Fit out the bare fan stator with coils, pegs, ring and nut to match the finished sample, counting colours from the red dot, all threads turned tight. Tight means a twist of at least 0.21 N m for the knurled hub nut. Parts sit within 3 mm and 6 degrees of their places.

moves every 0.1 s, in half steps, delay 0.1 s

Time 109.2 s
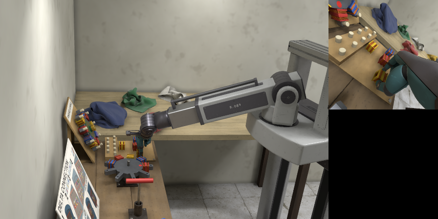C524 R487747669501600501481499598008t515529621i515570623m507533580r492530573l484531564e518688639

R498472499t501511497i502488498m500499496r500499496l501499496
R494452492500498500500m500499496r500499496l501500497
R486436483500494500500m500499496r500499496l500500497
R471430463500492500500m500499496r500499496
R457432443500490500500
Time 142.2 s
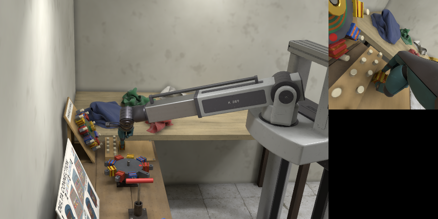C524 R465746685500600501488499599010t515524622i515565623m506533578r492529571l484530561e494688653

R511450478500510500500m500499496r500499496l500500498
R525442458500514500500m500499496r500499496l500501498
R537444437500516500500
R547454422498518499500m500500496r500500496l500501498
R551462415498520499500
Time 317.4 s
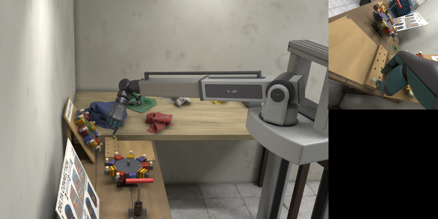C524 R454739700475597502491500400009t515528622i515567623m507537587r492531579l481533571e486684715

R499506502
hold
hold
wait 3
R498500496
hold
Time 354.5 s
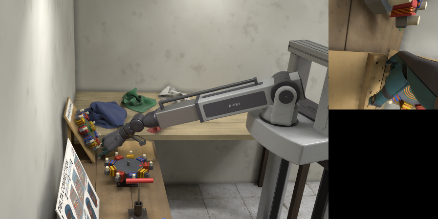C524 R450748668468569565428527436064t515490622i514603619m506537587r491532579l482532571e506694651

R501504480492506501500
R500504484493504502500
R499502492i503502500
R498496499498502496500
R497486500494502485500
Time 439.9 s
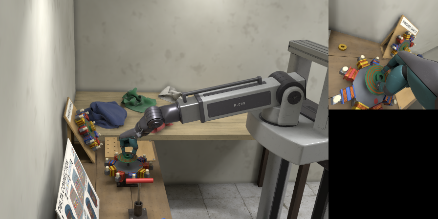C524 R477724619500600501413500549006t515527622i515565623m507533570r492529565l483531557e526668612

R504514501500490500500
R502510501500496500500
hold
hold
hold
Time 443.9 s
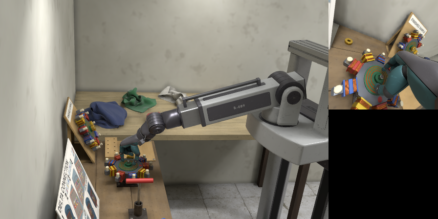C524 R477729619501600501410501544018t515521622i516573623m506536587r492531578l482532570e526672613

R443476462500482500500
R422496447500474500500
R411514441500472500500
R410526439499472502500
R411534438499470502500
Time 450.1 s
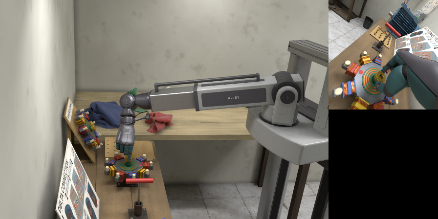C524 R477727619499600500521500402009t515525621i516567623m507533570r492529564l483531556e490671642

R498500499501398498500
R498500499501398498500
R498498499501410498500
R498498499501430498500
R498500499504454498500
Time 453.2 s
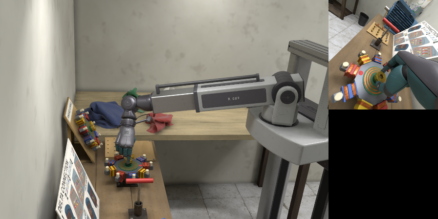C524 R477729619501600501474501403009t515526622i516567623m507533570r492529564l483531556e504673643

R502500501500610503500
R502500501502608501500t504510497
R502502501502606501500
R501502498500602503500
R501500498500596503500
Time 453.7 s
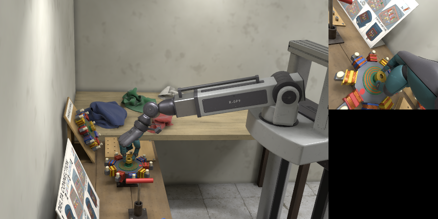C524 R477729619501600501406501465008t516527622i516568623m507533570r492529564l483531556e525672631

R501500498502592501500
R500502497500594500500
R500502497502596501500
R500500497502600501500
R500500497502604501500
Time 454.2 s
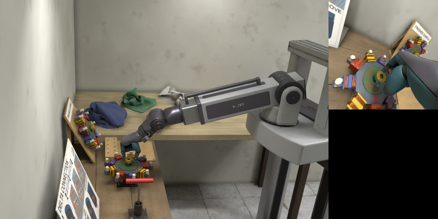C524 R477729619501600500412501548008t516527622i516568623m507533570r492529564l483531556e527672613

R498500499503608500500
R498500499501610498500
R497500497501610498500
R497500497501610498500
R497500497501610498500
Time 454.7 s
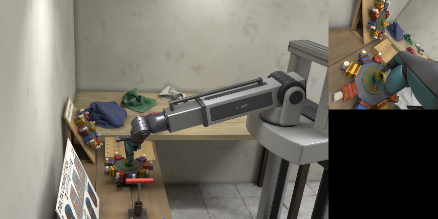C524 R478729619500600500491500600008t516527622i516568623m507533570r492529564l483531556e507673597

R497500497501610498500
R497500500500608497500
R497500500498608499500
R497500500498604499500
R497500500500584497500
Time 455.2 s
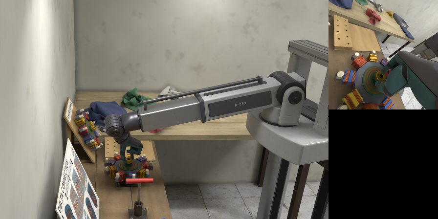C524 R478729619499600501576500565009t516526622i516568623m507533570r492529564l483531556e483673602

R497500500500560497500
R497500500498530499500
Rt501509498
R497500500500502500500
hold
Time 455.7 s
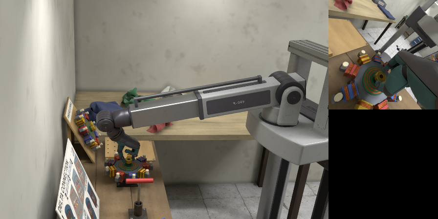C524 R478729619501600501591499542009t516526622i516568623m507533570r492529564l483531556e477674607

hold
Rt501506499i500491499
R497498500t500501500i500498500r500500499
R497502500t500499500i500501500r500499500
R497506500500496500500r499500500
R498506499500478500500t500499500i500501500r500501500
R498502499500454500500t500499500i500501500r500501500
R500500500500426500500t500496500i500503500
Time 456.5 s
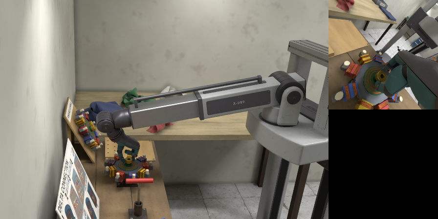C524 R477730619500600501586499552011t515525622i515570623m507533570r492529565l483531557e480674604

R500500500500404500500t500494500i500507500m500500505r500500503l500500505
R500500500500392500500t500496500m500501506r499501505
R500500500502390501500i500503500m499502511r499501506l499501510
R500500500502390501500m500501505l499500505
R501500498502390501500m500500507r500501503
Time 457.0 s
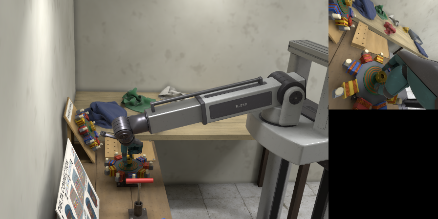C524 R477730619501600500514500599020t515520622i515576623m507534578r492530571l482531563e502674597

R500500500502390501500i500499500m500502507r500501503l500501502
R500500500502390501500m500501505l500502504
R502500501499390502500m500501503r499501503l500501502
R500500500499392502500m500501502r499500503l500501502
R499500502499398502500l500500502
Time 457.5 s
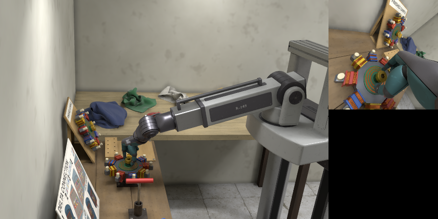C524 R477730619502600501425500566020t515520622i515575623m507535585r491531576l482532567e525673609

R499500502499402502500r500500502
R500500503499406502500
R500500503499410502500
R497500503497410500500l501500502
R496500502497406500500
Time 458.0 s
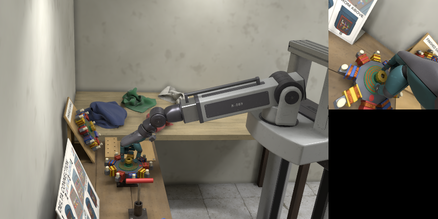C524 R478730619501600502401501485020t515520622i515575623m507536587r491531578l482532569e527672628

R497500500497402500500
R498500499497398500500l500500501
R498498499496392499500
R497498500497390497500
R496500502498390499500
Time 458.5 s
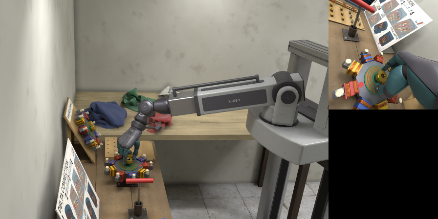C524 R478730619499600501452501413020t515520622i515575623m507536587r491531579l482532570e509673642

R497500500500390497500
R498500499498390496500
R497498497498390496500
R498500499500390497500
R498500499501390496500
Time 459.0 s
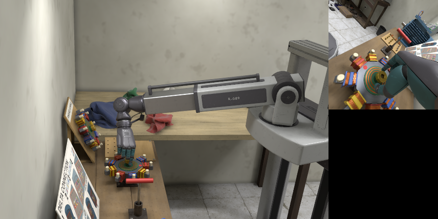C524 R477730619499600500546501411020t515520622i515575623m507536587r491531579l482532570e484674638

R498500499501392496500
R497498497501412496500
R498498499501436498500
R500498500501464498500
hold
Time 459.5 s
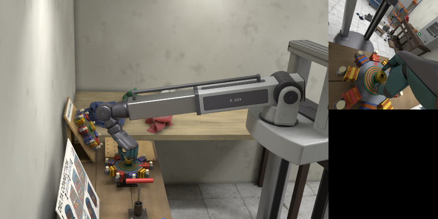C524 R477730619500600500595500469020t515520622i515575623m507536587r491531579l482532570e474674624

hold
hold
Rt500503500i500491499
Rt500505500i500490499
hold
Rt500504500i500502500
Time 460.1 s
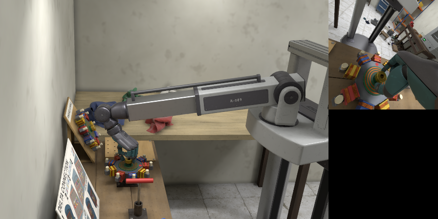C524 R478730619501600500596500471014t515523622i515569623m507536587r491531579l482532570e474674624

R497500500t500501500i500502500
Rt500505499i501495500m500500499r500500498l501500500
Rt501511497i502488498m500498496r500499496l501499497
Rt501516495i502483497l502499496
R499500502500512500500m500498496r500499496
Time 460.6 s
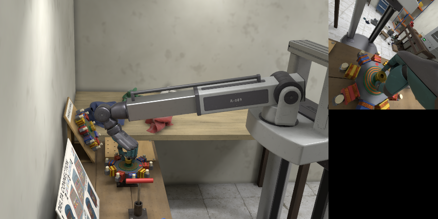C524 R477730619501600500596500471011t515526622i516568623m507535585r491531577l482531569e473674624

R499500502500532500500t501516495i501483496m500498496r500499496l502500496
R499500502500560500500m500498496r500499496l501499496
R497500500500588500500i502482496m500499496r500499496l501499496
R499500502500604500500t503515495m500499496r500499496l501499496
R499500502499610502500t503515496m500499496r500499496l501500497
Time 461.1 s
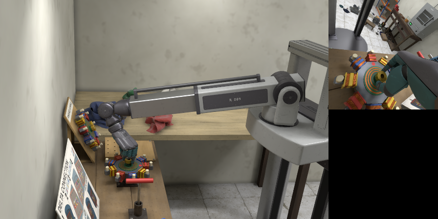C524 R477730619501600501570500429008t514527621i515568623m507533579r492530572l484530562e480674636

R499500502499610502500m500499496r500499496l500500497
R499500502499610502500m500499496r500499496
R500502500500610503500
R500502500500612503500m500500497r500500496l500501499
R500500500500612503500
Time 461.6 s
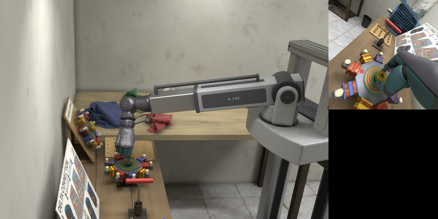C524 R477730619501600501479501402008t515527622i515568623m507532574r492528568l483530558e505673643

R500500500500610503500
R500502500502608501500m500501498r500500497l501500500
R500502500502608501500
R500500500502602501500
R500500500502596504500
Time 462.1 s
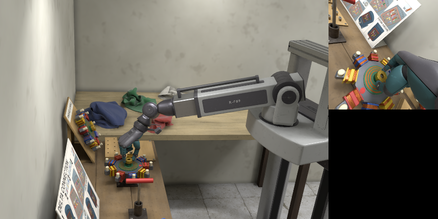C524 R477730619502600500407502463008t515527622i515568623m507533571r492528565l483531557e525672630

R500502497503590503500
R500502497502590501500
R498500499502594501500
R498500499502600501500
R498500499503606500500
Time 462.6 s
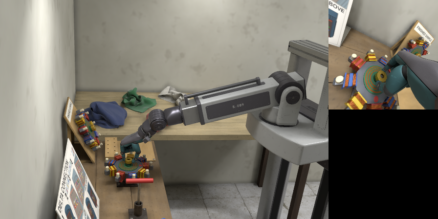C524 R477730619501600500411501545008t515527622i515568623m507533571r492528565l483531556e526673611

R497500500503610500500
R497500500503610500500
R498500499503610500500
R498500499503610497500
R497500500501610498500
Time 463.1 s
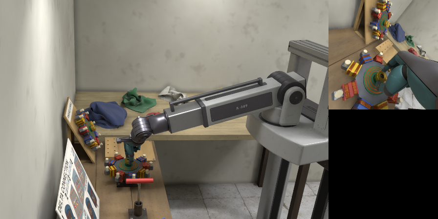C524 R477730619499600500487500599008t514527622i515568623m507533571r492528565l483531556e505674597

R497500500501610498500
R498500499500610497500
R497500500500610497500
R497500500500598497500
R497500500500576497500
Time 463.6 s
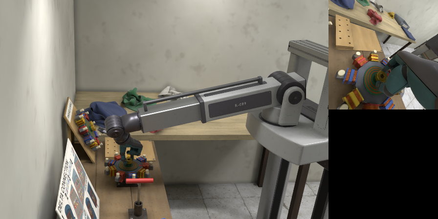C524 R477730619500600501575500566008t514527622i515568623m507533571r492528565l483531556e481675603

R497500500500546497500
R497500500498520499500t505516495m500500499
hold
hold
Rt503511497i501488498
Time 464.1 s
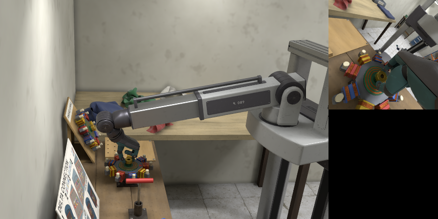C524 R477730619500600501591499542008t514527622i515568623m507533570r492528565l483531556e477675607

R497498500t501503499i501497499r500500499l500500501
Rt500499500i500501500r500500499l501500500
R500500500500496500500r499500500l501500500
R500500500500478500500t500499500r499500500l501500500
R500500500500454500500t500499500i500500499r500500499l500500501
R500502500501426498500t500496500i500502500r500500499
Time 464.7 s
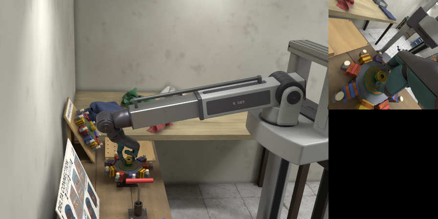C524 R477730619500600500586499551011t514525622i515570623m507533570r492528565l483531556e480674604

R498502499501404498500t500494500i500505500m500500503r500500503l500500502
R500500497500392500500m499502511r500500505l500500508
R501500498500390500500t501498500m500501508r500502509l500500507
R502500501502390501500m499503511l499501510
R500500500502390501500m500502507
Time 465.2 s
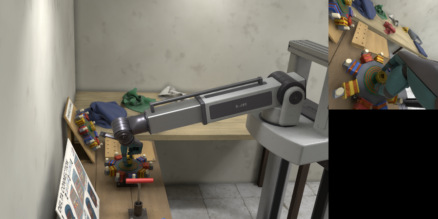C524 R477730619502600500515499599020t514520622i515575623m507534578r492529572l483530563e502674597

R500498500502390501500m500502507r499502504l499502506
R500500500499390502500m500501503r499501503l500501502
R500502500499390502500m500501503l500501502
R500500500499390502500r500500501l501501502
R500500500499394502500
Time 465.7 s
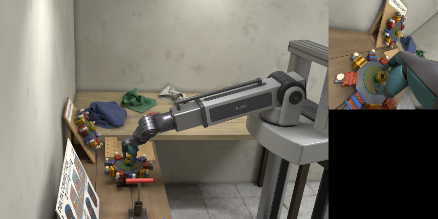C524 R477731619502600501425500567020t515520622i515576623m507536586r491531578l482532569e524673609

R500500503499402502500
R500500503499406502500l500500501
R497500503499410502500
R496500502499410502500
R497500500497406500500
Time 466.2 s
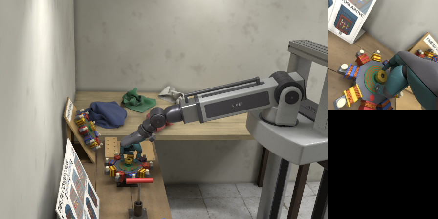C524 R478731619501600502401502486021t515520622i515576623m507536587r491531578l482532570e527673628

R497500500497402500500
R497500500496396499500
R497500500497392497500
R497498500497390497500
R497498500498390499500
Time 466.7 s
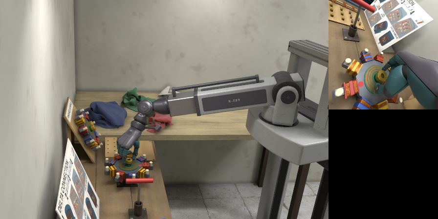C524 R477731619500600502451502413021t515520622i515576623m507536587r491531578l482532570e509673642

R498500499498390499500
R498500499498390496500
R497500500498390496500
R496500499500390497500
R498500499500390497500
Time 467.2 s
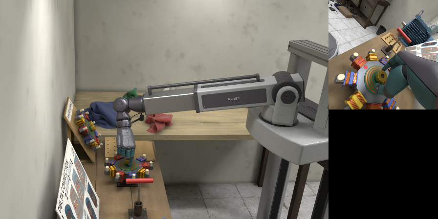C524 R477730620499600500546501411021t515520622i515576623m507536587r491531578l482532570e483674638

R498498499501392496500
R498498499501412496500
R497498497501436498500
R498500499501466498500
R498500499501488498500
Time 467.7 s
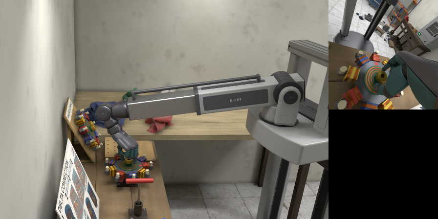C524 R477730619500600500595500468021t515520622i515576623m507536587r491531578l482532570e473675624

R500500500
hold
Rt500501500i500499500
Rt500505500i500496500
hold
Rt500504500i500496500
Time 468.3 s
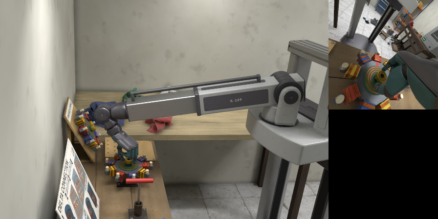C524 R477730619501600501595500470016t515524622i515573623m507536587r491531578l482532570e473675624

Rt500504500i500496500
Ri500496500
Rt500504500i500496500
Rt500502499
Rt501508498i502491499m500499497r500499497l501500498
